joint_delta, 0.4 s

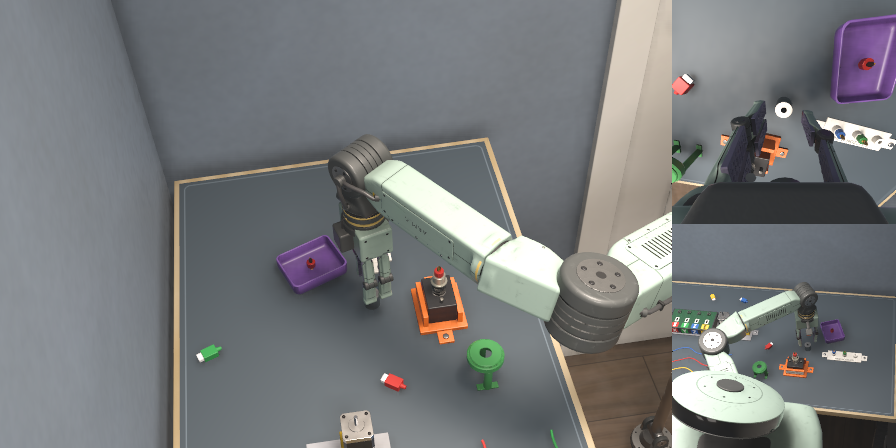R joints -35 104 88 93 77 92 111, 752 -114 65, 0 0 -100, 19 -98 0, 46. Torso joints 588. Base. Camera 894 790 1190, -7 -67 -74, -98 19 -8

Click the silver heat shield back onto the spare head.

R499489511507512488498500 B500500500
